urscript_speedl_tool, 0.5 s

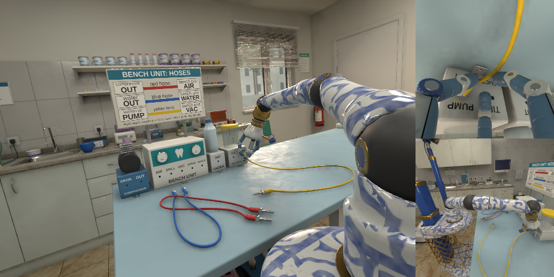R 154 238 888, -38 91 18, -86 -28 -43, 22, tips 0 -18 145, 17 10 147, -17 10 147. Base. Camera 299, -2 16 99, 99 12 0

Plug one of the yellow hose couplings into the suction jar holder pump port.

speedl(in_tool([0.027, 0.000, -0.014, 0.00, 0.00, 0.00]), a=5)
rq_move(208)
set_thumb([0.000, -0.006, 0.004])
set_index([0.000, 0.000, 0.000])
set_middle([0.000, 0.000, 0.000])
set_base([0.001, 0.000, 0.003])
